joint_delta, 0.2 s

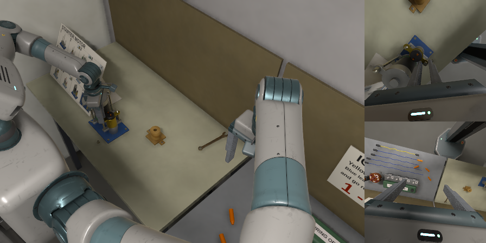R joints -7 122 26 114 -54 91 -146, 424 -428 537, 0 0 -100, 0 100 0, 128. L joints 80 62 -104 128 71 -75 -155, 442 316 129, 0 0 -100, -69 -72 0, 22. Torso joints 881. Base. Camera 11 -585 1202, 47 45 -76, 69 -72 1

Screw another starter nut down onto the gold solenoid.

L495504518504508488663501 B500500500
